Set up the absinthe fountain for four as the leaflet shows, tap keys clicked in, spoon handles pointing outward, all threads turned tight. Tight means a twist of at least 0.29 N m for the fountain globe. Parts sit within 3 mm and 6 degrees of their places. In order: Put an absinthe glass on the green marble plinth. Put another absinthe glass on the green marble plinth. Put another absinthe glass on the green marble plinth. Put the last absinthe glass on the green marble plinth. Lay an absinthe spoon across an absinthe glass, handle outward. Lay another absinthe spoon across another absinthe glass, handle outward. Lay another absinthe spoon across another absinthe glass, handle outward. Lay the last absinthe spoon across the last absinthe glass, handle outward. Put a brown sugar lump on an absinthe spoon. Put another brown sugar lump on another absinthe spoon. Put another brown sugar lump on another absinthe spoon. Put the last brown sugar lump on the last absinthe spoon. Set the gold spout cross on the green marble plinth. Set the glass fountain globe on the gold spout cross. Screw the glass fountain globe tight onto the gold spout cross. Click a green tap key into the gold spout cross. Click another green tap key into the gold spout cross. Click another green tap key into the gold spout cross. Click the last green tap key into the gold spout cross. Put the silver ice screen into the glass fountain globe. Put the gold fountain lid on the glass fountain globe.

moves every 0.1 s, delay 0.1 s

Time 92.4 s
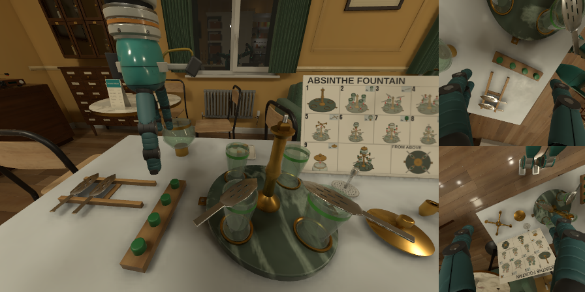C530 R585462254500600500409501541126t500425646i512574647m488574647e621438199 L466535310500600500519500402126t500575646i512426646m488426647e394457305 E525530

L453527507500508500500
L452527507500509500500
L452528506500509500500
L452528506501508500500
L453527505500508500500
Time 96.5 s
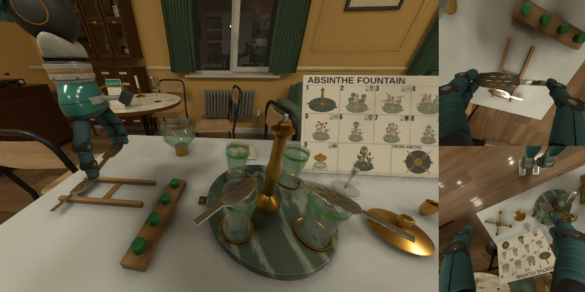C530 R585461254500600499409501541126t500425646i512574647m488574647e621437199 L442543321500600500529500404116t500568646i512435647m488435647e382454294 E525530

L552496511500472500500
L553496510500472500500
L552496509500472500500e541510528
L553496508500471500500e544508525
L553496507501471499500
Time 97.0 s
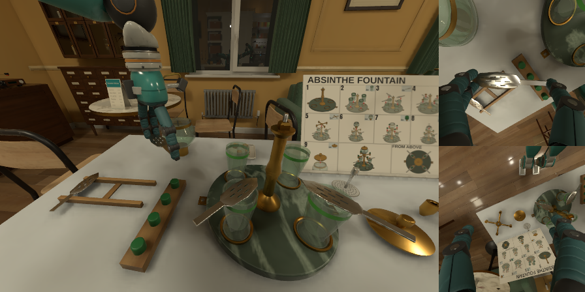C530 R585461254501600499409501541126t500425646i512574647m488574647e621437199 L471541327500600500573500432116t500568646i512435647m488435647e404461311 E525530

L553495506501472499500
L552497504500472500500
L553496503500471500500
L553496503500472500500
L553495502501472499500
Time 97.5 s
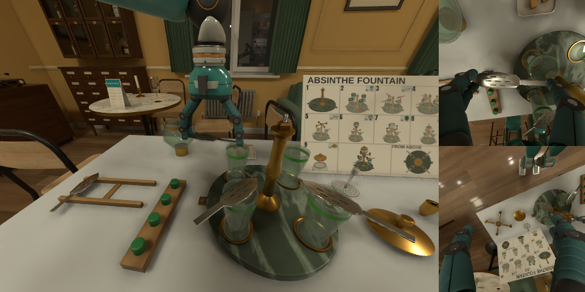C530 R585461254501600499409501541126t500425646i512574647m488574647e621438199 L500539329500600500598500480116t500568646i512435647m488435647e430466319 E525530

L554496501501472499500
L553496500500472500500e553500497
L553496499500472500500
L553495499501472500500
L549497498500474499500
